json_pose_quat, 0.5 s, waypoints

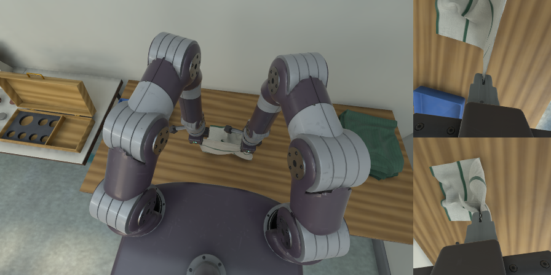R 395 -96 246, 18 5 -98, -98 2 -17, 3. L 403 95 248, 18 -5 -98, -98 1 -18, 2. Base. Head 8 62. Camera 7 9 1023, 46 7 -88, 14 -99 0
{"right": {"position": [0.395, -0.096, 0.246], "rotation": [0.081, -0.700, 0.708, -0.043], "gripper": 0.003}, "left": {"position": [0.403, 0.095, 0.248], "rotation": [0.045, -0.698, 0.710, -0.082], "gripper": 0.002}, "base": [0.000, 0.000, 0.000], "head": [0.141, 1.082]}

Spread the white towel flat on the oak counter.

{"right": {"position": [0.391, -0.098, 0.244], "rotation": [0.074, -0.698, 0.711, -0.042], "gripper": 0.000}, "left": {"position": [0.400, 0.096, 0.247], "rotation": [0.046, -0.699, 0.710, -0.079], "gripper": 0.000}}
